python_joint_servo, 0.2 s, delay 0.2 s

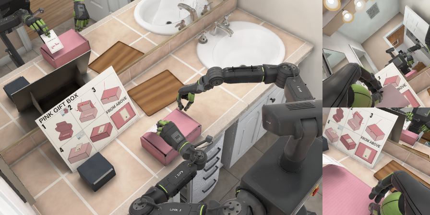R joints 78 44 -79 95 74 -52 45, 565 -109 142, -9 36 -93, 97 25 0, 4, tips 15 37 124, 24 56 126, 6 57 125, -10 40 66, -21 39 60. L joints 65 32 -94 120 -32 -89 94, 535 59 187, 85 -2 -53, -53 1 -85, 0, tips 15 -43 123, 23 -54 125, 7 -54 124, -10 -42 56, -22 -41 51. Torso joints 405. Base. Camera -117 602 1356, 48 -41 -77, -70 -71 -6
right.servo_j([1.361, 0.775, -1.377, 1.655, 1.288, -0.900, 0.784])
right.gripper.move(0.004)
right.move_thumb(0.015, 0.037, 0.124)
right.move_index(0.024, 0.056, 0.126)
right.move_middle(0.006, 0.057, 0.125)
right.move_ring(-0.010, 0.040, 0.066)
right.move_little(-0.021, 0.039, 0.060)
left.servo_j([1.133, 0.556, -1.636, 2.093, -0.559, -1.554, 1.642])
left.gripper.move(0.000)
left.move_thumb(0.015, -0.043, 0.123)
left.move_index(0.023, -0.054, 0.125)
left.move_middle(0.007, -0.054, 0.124)
left.move_ring(-0.010, -0.042, 0.056)
left.move_little(-0.022, -0.041, 0.051)
torso.move(0.405)
base.move(0.000, 0.000, 0.000)

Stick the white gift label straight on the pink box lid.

right.servo_j([1.361, 0.775, -1.377, 1.656, 1.288, -0.900, 0.785])
right.move_thumb(0.015, 0.038, 0.125)
left.servo_j([1.108, 0.288, -1.641, 1.918, -0.570, -1.641, 1.601])
left.move_thumb(0.017, -0.056, 0.118)
left.move_index(0.022, -0.046, 0.122)
left.move_middle(0.005, -0.047, 0.121)
left.move_little(-0.021, -0.041, 0.051)
